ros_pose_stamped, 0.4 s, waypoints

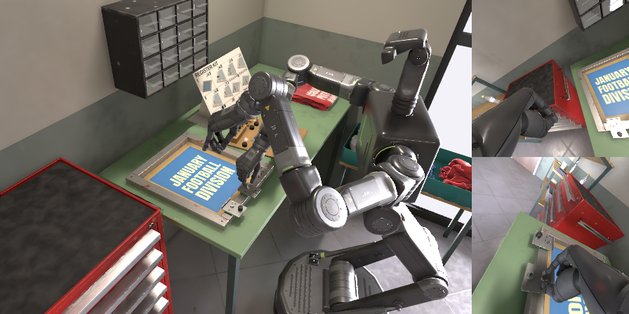R 446 16 73, 0 -1 -100, 62 79 -1, 7, tips 15 31 124, 15 63 125, 6 44 74, -10 40 66, -22 40 59. L 501 249 402, 0 0 -100, -100 0 0, 0, tips 12 -47 122, 21 -46 124, 5 -51 125, -12 -51 122, -28 -88 110. Base. Camera 343 1019 975, 12 -78 -61, -98 -19 5
right_pose: {position: {x: 0.4459, y: 0.0161, z: 0.0725}, orientation: {x: -0.326, y: -0.945, z: 0.005, w: 0.001}}
right_gripper: {position: 0.0071}
right_thumb: {thumb_x: 0.0147, thumb_y: 0.0312, thumb_z: 0.1239}
right_index: {index_x: 0.0154, index_y: 0.0628, index_z: 0.1252}
right_middle: {middle_x: 0.0063, middle_y: 0.0437, middle_z: 0.0741}
right_ring: {ring_x: -0.0097, ring_y: 0.0402, ring_z: 0.0661}
right_little: {little_x: -0.0216, little_y: 0.0395, little_z: 0.0592}
left_pose: {position: {x: 0.5014, y: 0.2489, z: 0.4020}, orientation: {x: -0.707, y: 0.707, z: 0.000, w: 0.001}}
left_gripper: {position: 0.0000}
left_thumb: {thumb_x: 0.0123, thumb_y: -0.0470, thumb_z: 0.1218}
left_index: {index_x: 0.0208, index_y: -0.0456, index_z: 0.1236}
left_middle: {middle_x: 0.0053, middle_y: -0.0512, middle_z: 0.1253}
left_ring: {ring_x: -0.0121, ring_y: -0.0508, ring_z: 0.1217}
left_little: {little_x: -0.0276, little_y: -0.0881, little_z: 0.1096}
base: {forward: 0.0000, left: 0.0000, turn_left: 0.000}

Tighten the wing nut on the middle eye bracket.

right_pose: {position: {x: 0.4475, y: 0.0173, z: 0.0739}, orientation: {x: -0.108, y: -0.994, z: 0.002, w: 0.000}}
right_gripper: {position: 0.0073}
right_thumb: {thumb_x: 0.0150, thumb_y: 0.0316, thumb_z: 0.1239}
right_index: {index_x: 0.0148, index_y: 0.0628, index_z: 0.1252}
right_middle: {middle_x: 0.0062, middle_y: 0.0435, middle_z: 0.0736}
right_ring: {ring_x: -0.0097, ring_y: 0.0402, ring_z: 0.0656}
right_little: {little_x: -0.0213, little_y: 0.0396, little_z: 0.0584}
left_pose: {position: {x: 0.5012, y: 0.2496, z: 0.4021}, orientation: {x: -0.707, y: 0.707, z: 0.000, w: 0.001}}
left_gripper: {position: 0.0006}
left_thumb: {thumb_x: 0.0211, thumb_y: -0.0824, thumb_z: 0.0982}
left_index: {index_x: 0.0190, index_y: -0.0274, index_z: 0.1131}
left_middle: {middle_x: 0.0049, middle_y: -0.0383, middle_z: 0.1183}
left_ring: {ring_x: -0.0122, ring_y: -0.0512, ring_z: 0.1218}
left_little: {little_x: -0.0275, little_y: -0.0875, little_z: 0.1101}
base: {forward: 0.0000, left: 0.0001, turn_left: 0.000}
